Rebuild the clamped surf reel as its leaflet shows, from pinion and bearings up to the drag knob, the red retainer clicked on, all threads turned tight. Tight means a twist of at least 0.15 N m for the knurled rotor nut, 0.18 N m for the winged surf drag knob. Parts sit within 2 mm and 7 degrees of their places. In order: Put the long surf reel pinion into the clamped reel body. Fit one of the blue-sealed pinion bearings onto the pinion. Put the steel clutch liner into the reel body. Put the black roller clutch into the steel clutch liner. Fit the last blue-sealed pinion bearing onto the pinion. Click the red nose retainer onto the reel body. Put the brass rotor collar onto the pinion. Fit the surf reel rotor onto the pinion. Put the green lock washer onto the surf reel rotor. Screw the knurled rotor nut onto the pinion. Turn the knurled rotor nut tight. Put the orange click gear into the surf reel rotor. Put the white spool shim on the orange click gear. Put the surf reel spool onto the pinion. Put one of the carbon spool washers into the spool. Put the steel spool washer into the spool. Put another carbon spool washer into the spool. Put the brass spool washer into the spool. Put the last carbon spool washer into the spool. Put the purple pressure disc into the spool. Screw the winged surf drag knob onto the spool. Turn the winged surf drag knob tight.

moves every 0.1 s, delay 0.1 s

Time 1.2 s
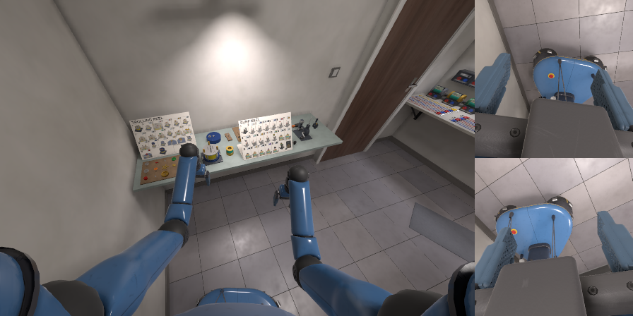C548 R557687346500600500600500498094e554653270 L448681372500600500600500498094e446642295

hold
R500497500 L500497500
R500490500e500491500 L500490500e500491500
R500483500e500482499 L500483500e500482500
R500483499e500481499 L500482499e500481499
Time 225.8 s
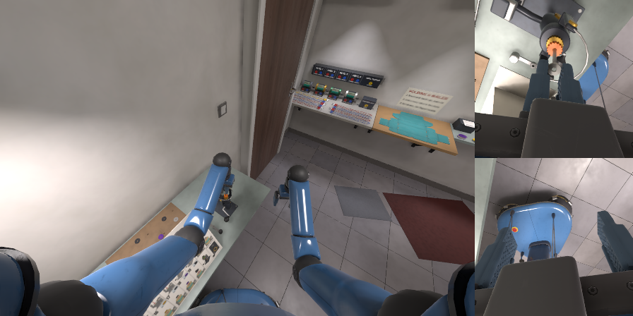C548 R557687346500600500600500498094e554653270 L482689365500600500596500471014e459643290

L500504500
L500504499
L500503499
hold
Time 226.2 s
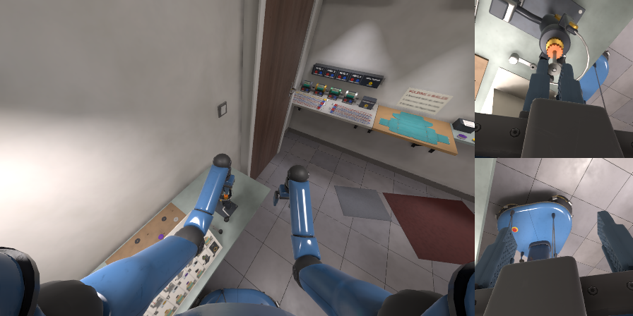C548 R557687346500600500600500498094e554653270 L483690365500600500596500471014e459643290

hold
L500503500
L500506500
L500511500
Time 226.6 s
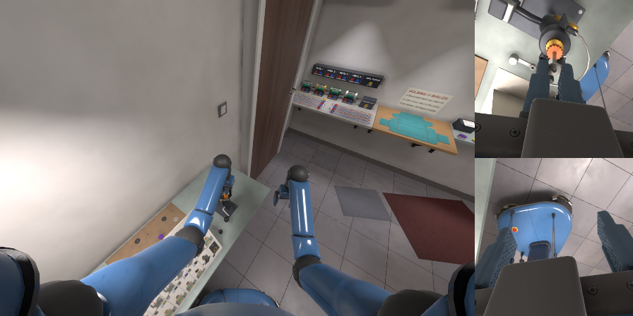C548 R557687346500600500600500498094e554653270 L483691365500600500596500471014e459643290

L500515499
L500516500
L499515500
L499510500
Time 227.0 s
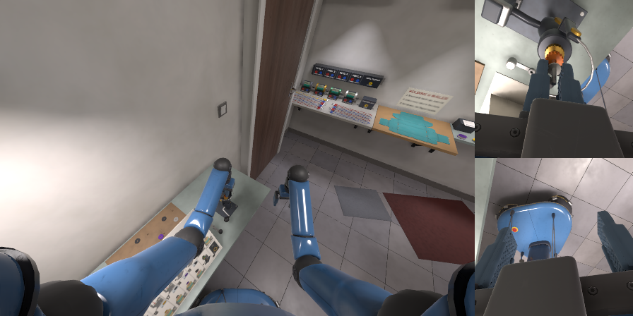C548 R557687346500600500600500498094e554653270 L483697365500600500596500471014e459644289

L500505499
L500502499
hold
hold
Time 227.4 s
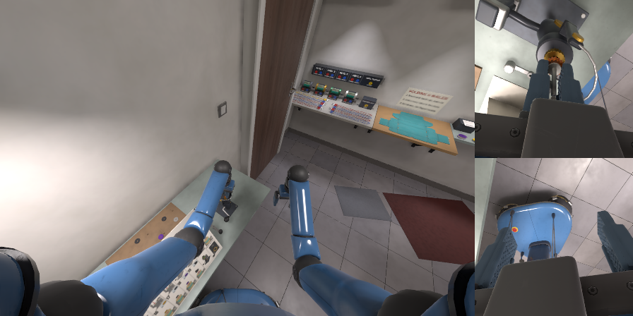C548 R557687346500600500600500498094e554653270 L483701365500600500596500471014e459644289

L500500500500500500510
hold
hold
hold
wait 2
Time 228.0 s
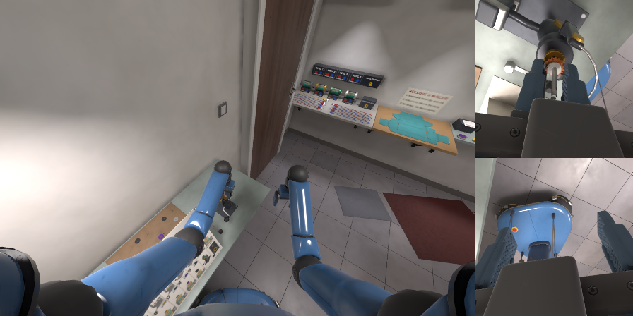C548 R557687346500600500600500498094e554653270 L483701365500600500596500471024e459644289

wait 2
L500497502500500500520
L501495503
L501491502
L500487501
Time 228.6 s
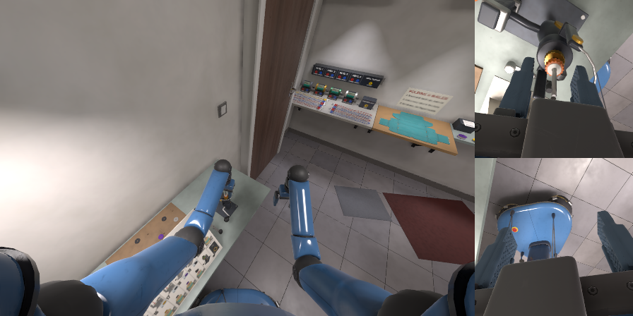C548 R557687346500600500600500498094e554653270 L483700366500600500596500471044e459643290

L500477500
L499470499
L492473498501500500500
L483482495501499499500
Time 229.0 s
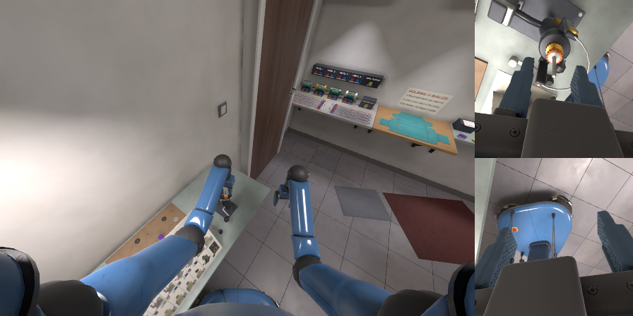C548 R557687346500600500600500498094e554653270 L483690366500600500596500471044e460643290

L468491490501498499500
L455498487502496500500
L445499484503493500500
L439497482503490500500
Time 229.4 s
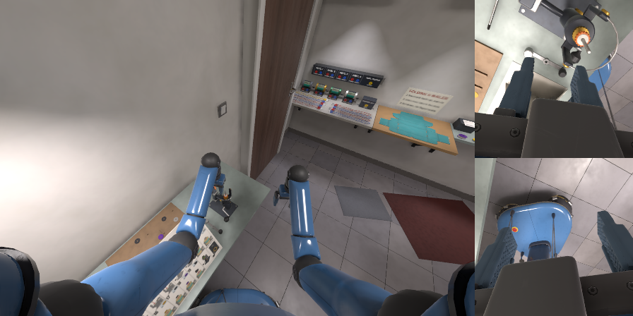C548 R557687346500600500600500498094e554653270 L469685363501600503597500474044e453647285

L438496479502488500500
L439497477502487500500
L442499473502486501500
L445501467501486501500
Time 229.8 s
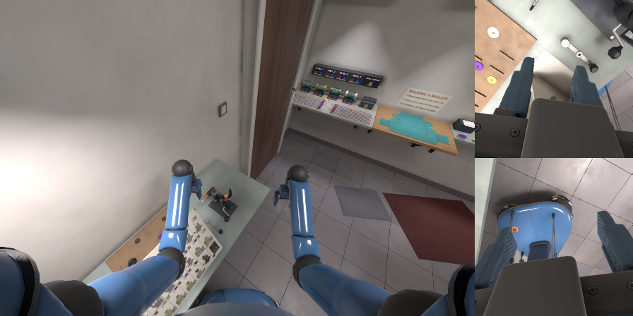C548 R557687346500600500600500498094e554653270 L442684354501600507600500491044e444652274

L447504462501487501500
L448506459501487501500
L451507457500486501500
L453508455498486501500
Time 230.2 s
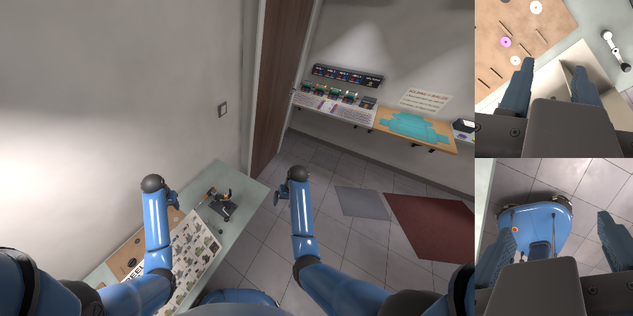C548 R557687346500600500600500498094e554653270 L418685337498600510599500512044e440656260

L453508455498486501500
L454509455498486500500
L454509454497486500500
L454509453497487500500
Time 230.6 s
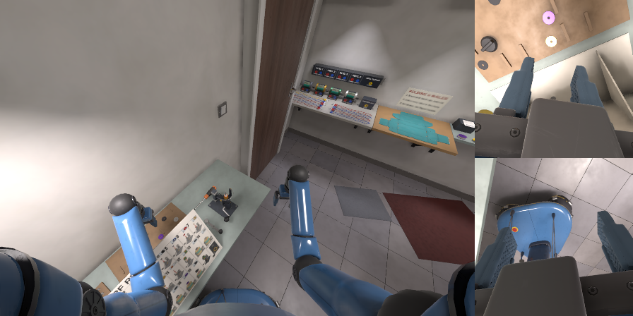C548 R557687346500600500600500498094e554653270 L397689318497600507594501533044e440658250

L454509453497487499500
L454509453497486499500
L454509453497486499500
L455510452498486499500
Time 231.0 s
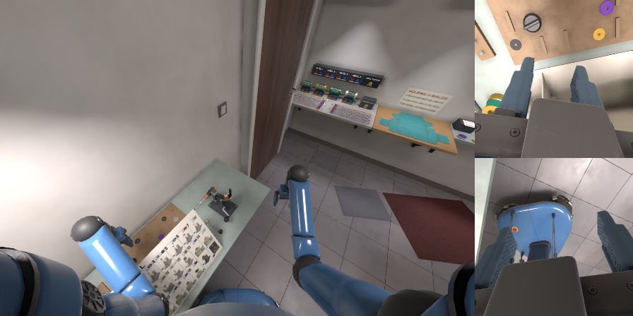C548 R557687346500600500600500498094e554653270 L377692297498600503586500552044e438658247

L458512450498486499500
L463514448498487500500
L471517445499487500500
L481520443499487500500
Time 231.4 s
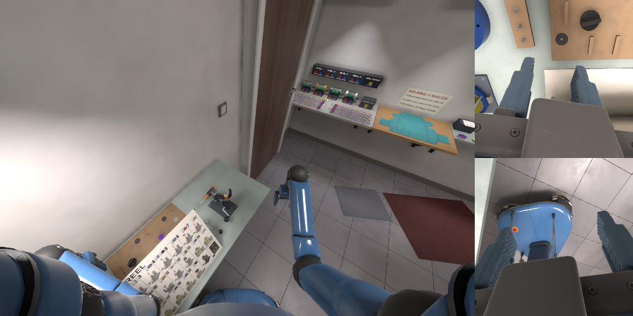C548 R557687346500600500600500498094e554653270 L359698274500600501573500568044e432657247

L496523444499489500500
L508526447499492500500
L515527457
L516524469500498500500
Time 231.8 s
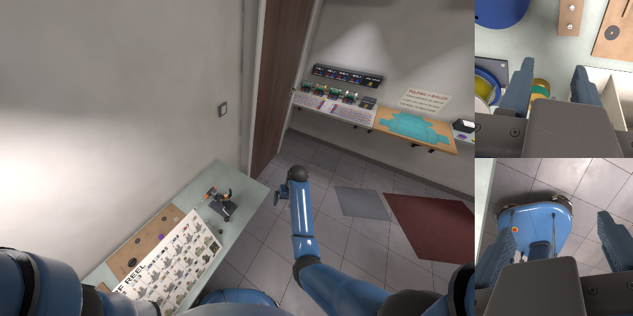C548 R557687346500600500600500498094e554653270 L357708250500600500561499579044e436658243

L512518482
L508512491
L504506497499500501500
hold
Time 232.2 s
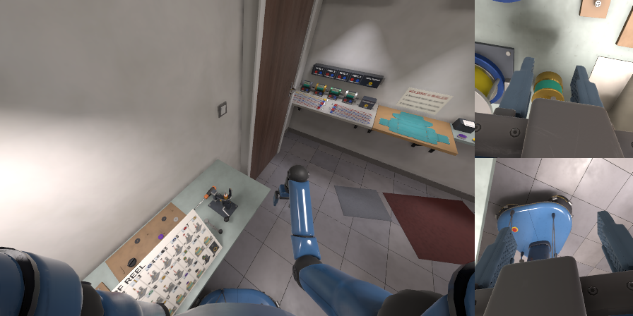C548 R557687346500600500600500498094e554653270 L362716241500600501559499580044e441658242

L500500500
hold
B500499500
B496494500
B490485500
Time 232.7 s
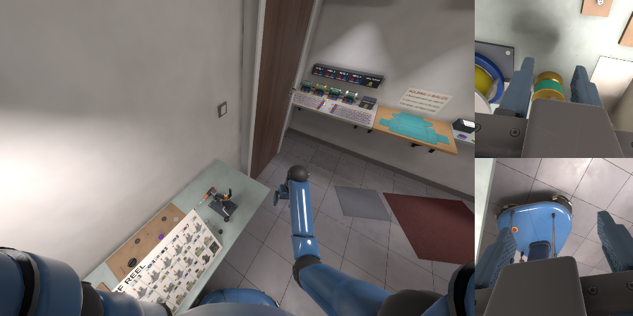C548 R557687346500600500600500498094e554653270 L362716241500600500559500581044e443658242

B485475500
B481469500
B479467500
B481470500
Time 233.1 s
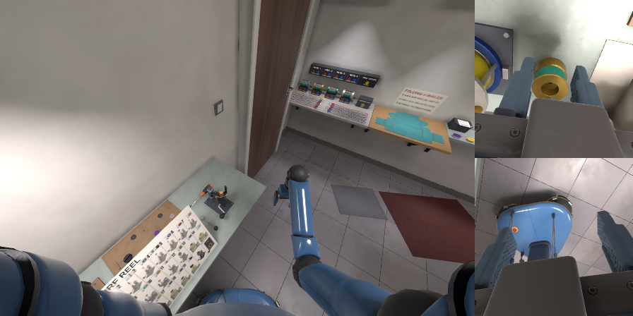C548 R558687346500600500600500498094e556653270 L363717240500600500559500581044e444658241

B486477500
B493487500
hold
hold
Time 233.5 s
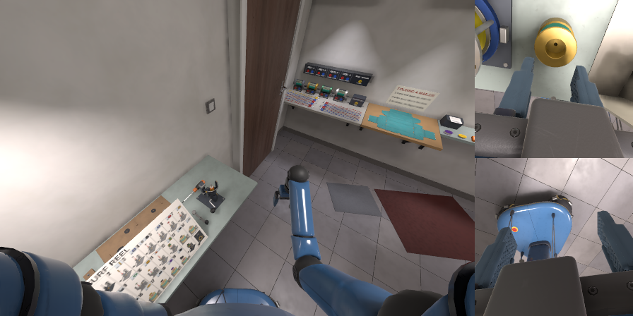C547 R556687347499600500600501498094e552653272 L361716241499600501559500580044e440658244

hold
hold
L503498498500500500500
hold
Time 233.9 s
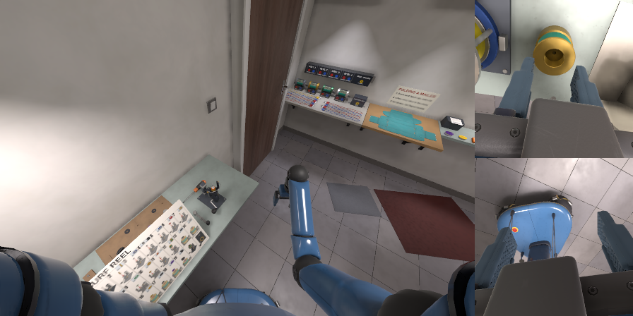C548 R558687346500600500600500498094e556653269 L363717240500600500559500581044e444658241

hold
hold
hold
hold
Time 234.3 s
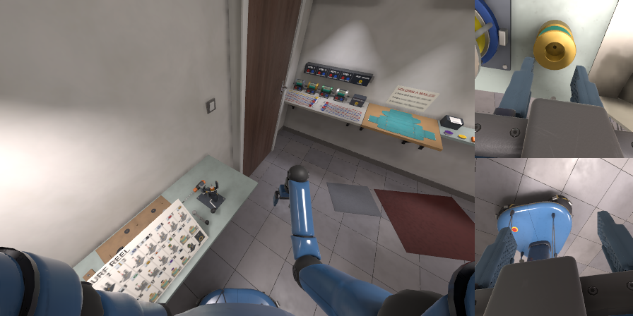C548 R557687346500600500600500498094e553653271 L362716241500600500559500581044e442658242

L500503500500500500530
L501506499
L501511499
L501516499
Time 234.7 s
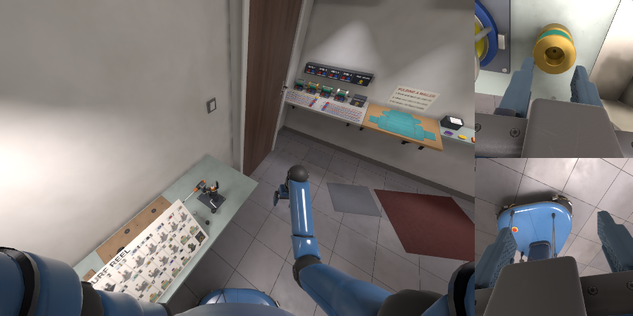C548 R557687346500600500600500498094e554653270 L362718241500600500559500581044e443658242

L500514500
L499509500
L499504500
hold
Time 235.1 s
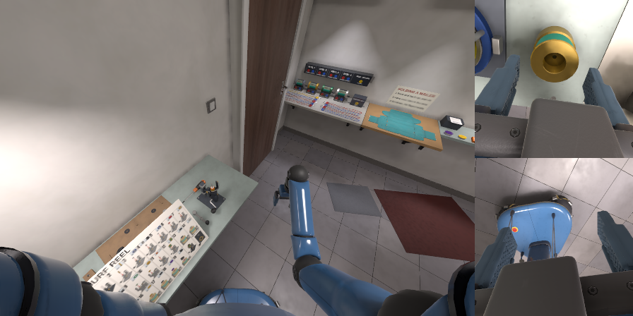C548 R557687346500600500600500498094e554653270 L362724240500600500559500581074e442658242

hold
hold
hold
L500504500
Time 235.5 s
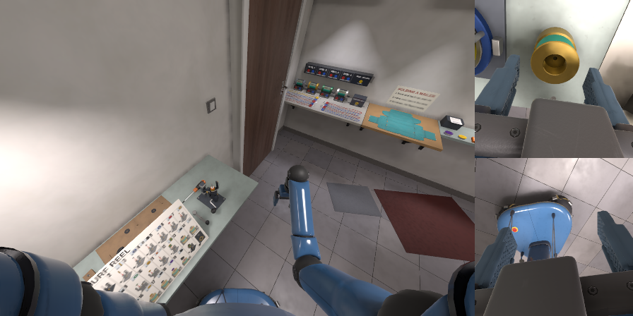C548 R557687346500600500600500498094e554653270 L362724240500600500559500581074e442658242

L501508500
L501513501
L501516501
L501513500
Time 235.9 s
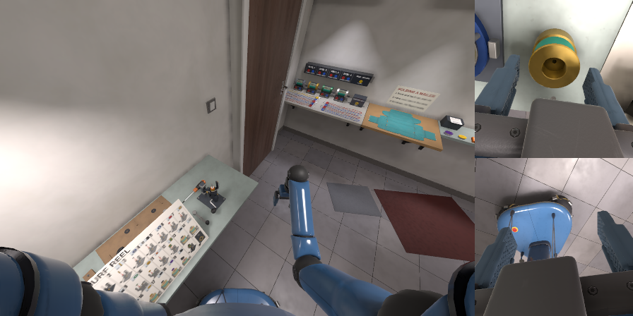C548 R557687346500600500600500498094e554653270 L363728241500600500559500581074e442658242

L501508500
L500503500
hold
hold
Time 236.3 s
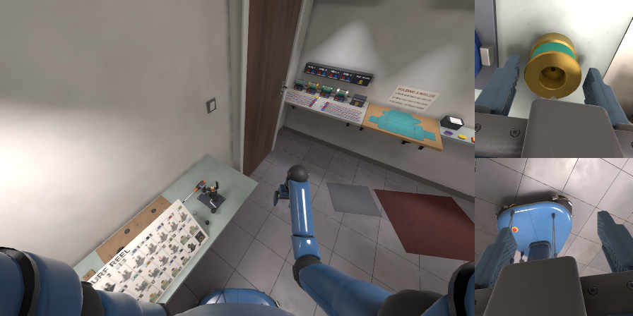C548 R557687346500600500600500498094e554653270 L363732241500600500559500581074e441658242

hold
L500500500500500500475
hold
hold
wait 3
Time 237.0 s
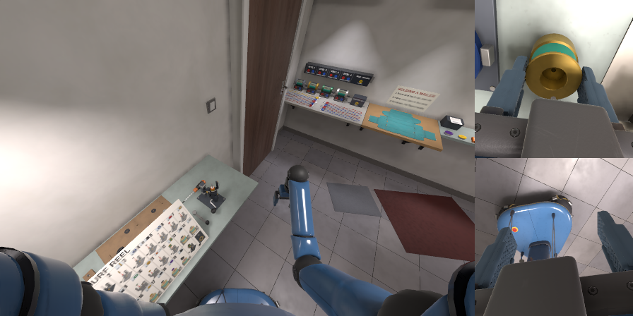C548 R557687346500600500600500498094e554653270 L363732241500600500559500581059e441658242

hold
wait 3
L501494499
L501486499
L500474500
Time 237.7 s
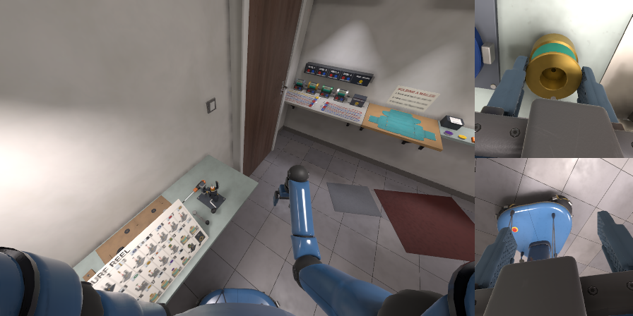C548 R557687346500600500600500498094e554653270 L363730241500600500559500581058e442658242

L498463502
L489458507
L478458514
L465464523
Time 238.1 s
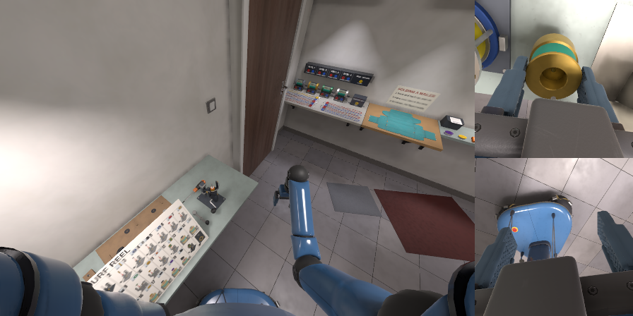C548 R557687346500600500600500498094e554653270 L359714243499600500559500581058e441658242

L456471531
L460476538
L470478545
L489479552501500501500
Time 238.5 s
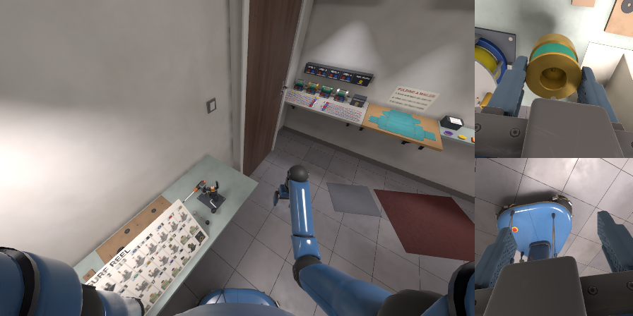C548 R558687346500600500600500498094e555653270 L343701258500600500559500581058e423656245

L508480557501500502500
L524482557501500502500
L532485554502500502500
L536488552502500502500
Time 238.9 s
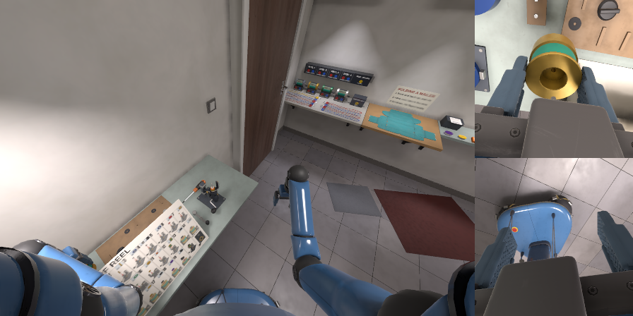C548 R557687346500600500600500498094e554653270 L348693283498600500559501581058e419654252

L539489551502500501500
L540489550503500501500
L539489550504500501500
L539489550
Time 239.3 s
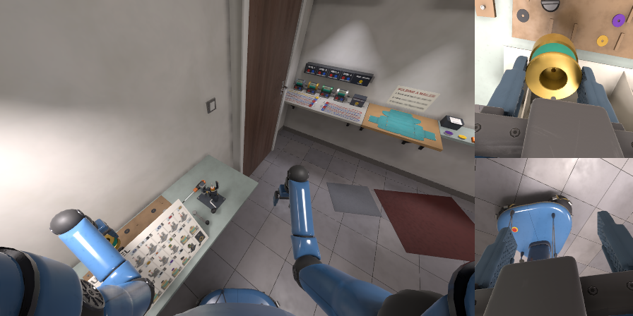C548 R557687346500600500600500498094e554653270 L365688306495600503559500581058e426655256

L540489550503500500500
L540489550503500500500
L539489550503500500500
L539489549503500499500
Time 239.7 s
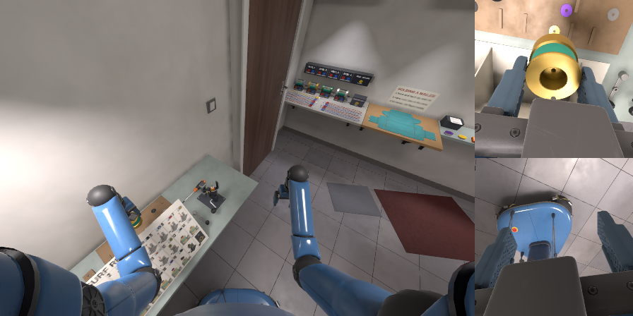C548 R557687346500600500600500498094e554653270 L382683328494600507559498581058e429654263

L539489549503500499500
L541489549502501499500
L543489548501501498500
L546490545
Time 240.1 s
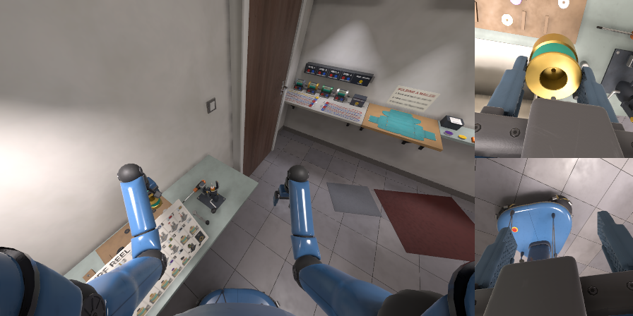C548 R557687346500600500600500498094e554653270 L400678350495599510560495580058e431651274

L549491541500500498500
L553492535499500497500
L556493529498500497500
L559495523
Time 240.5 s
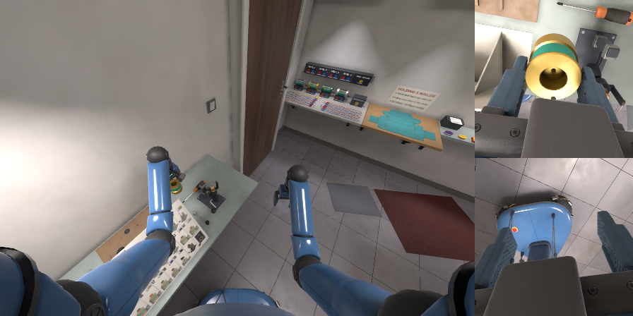C548 R557687346500600500600500498094e554653270 L423675367498600508559495580058e436645287

L561497518499500499500
L561499516498500499500
L557500516498500499500
L547503513498500499500
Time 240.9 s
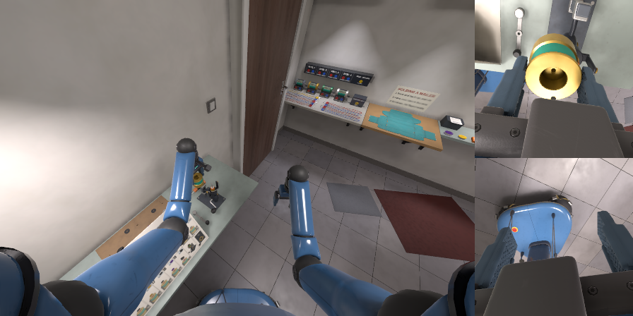C548 R557687346500600500600500498094e554653270 L450674376499600505559496581058e446641296

L535507510498500499500
L518515505498500499500
L506521502498500500500
L500518500
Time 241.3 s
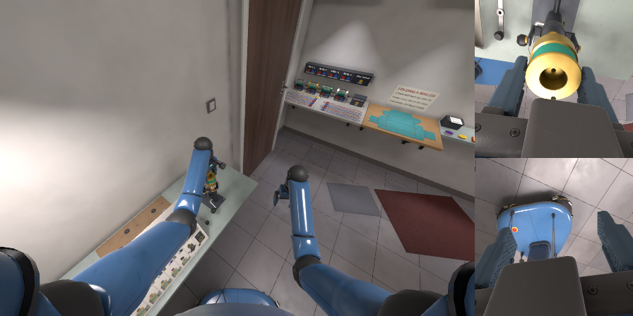C548 R557687346500600500600500498094e554653270 L463679379500600501559499581058e452636301

L499511500499500500500
L499505499
hold
hold
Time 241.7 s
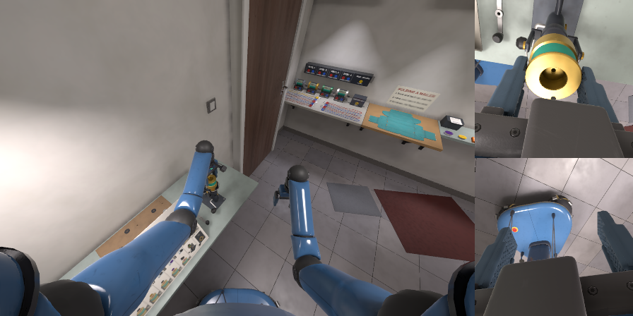C548 R557687346500600500600500498094e554653270 L463684379500600500559500581058e453636301

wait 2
L500500500
L500501500
L500502500
L500503499
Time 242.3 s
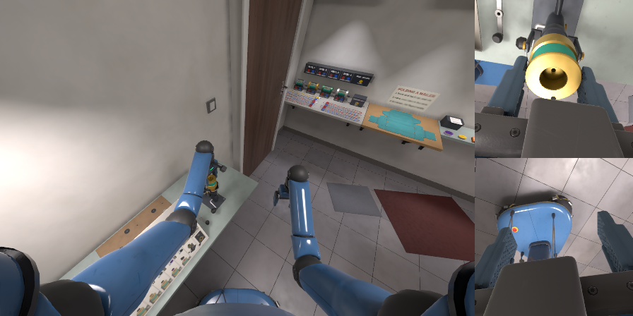C548 R557687346500600500600500498094e554653270 L463684379500600500559500581058e453636301

L500503499
L500504499
L500505499
hold
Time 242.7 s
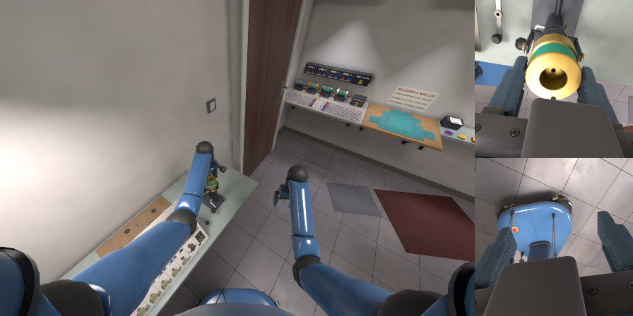C548 R557687346500600500600500498094e554653271 L463685380500600500559500581058e453636301

hold
L501503499
L501502499
hold
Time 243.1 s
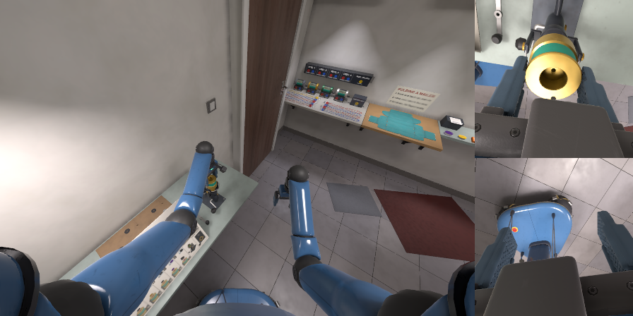C548 R557687346500600500600500498094e554653270 L463685380500600500559500581058e453636301

L501502498
L501502499
L499501500
L499499501
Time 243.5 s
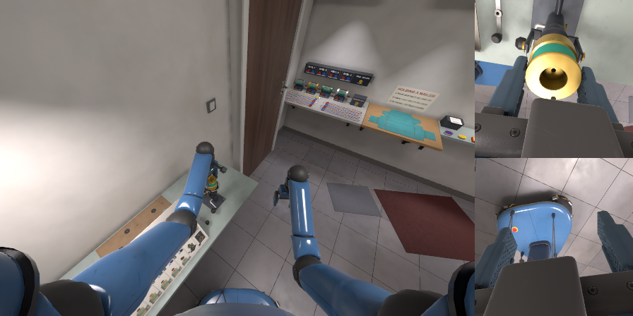C548 R557687346500600500600500498094e554653270 L463685379500600500559500581058e453636301

hold
hold
hold
L500501500
L500502500
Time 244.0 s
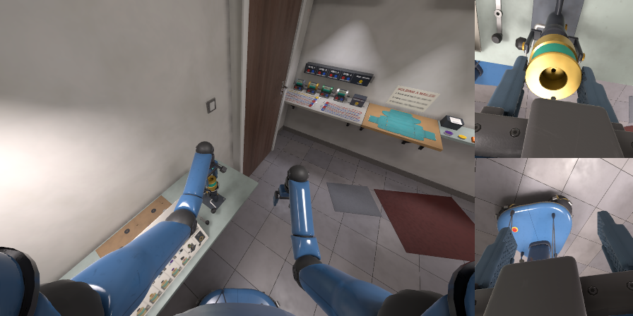C548 R557687346500600500600500498094e554653270 L463685379500600500559500581058e453636301

hold
hold
hold
L499505500
L499510500
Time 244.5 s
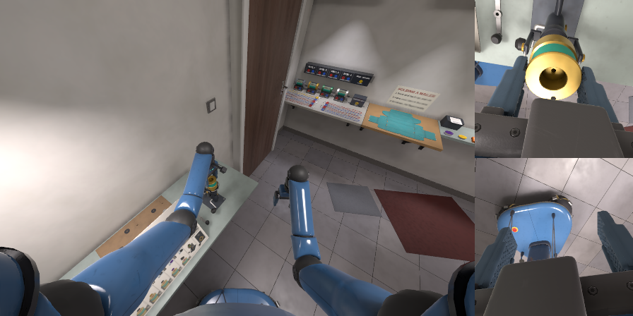C548 R557687346500600500600500498094e554653270 L463686379500600500559500581058e453636301

L500516500
L500519500
L500516500
L500509500
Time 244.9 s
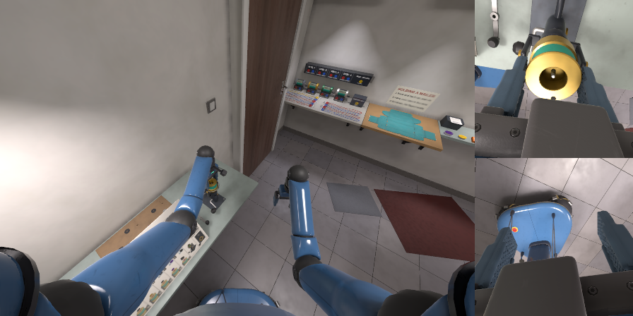C548 R557687346500600500600500498094e554653270 L463693379500600500559501581058e453637301

L500504500
hold
hold
L500500499500500500516
